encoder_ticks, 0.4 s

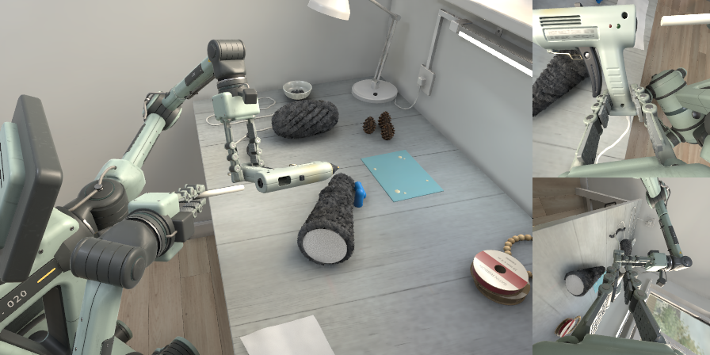R joints 82 -2 -45 105 -82 71 -99, 309 251 276, -30 86 -42, -24 36 90, 9. L joints 85 116 -41 115 -47 101 -1, 292 425 208, 39 -37 -84, -34 -91 24, 36. Torso joints 171. Camera 687 -90 718, -43 64 -64, 84 53 -4
2975,2028,1541,3247,1114,2855,918,9,3020,3371,1581,3354,1515,3194,2042,36,171

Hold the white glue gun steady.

2974,2010,1529,3217,1106,2847,887,0,3026,3373,1578,3353,1519,3190,2033,0,171
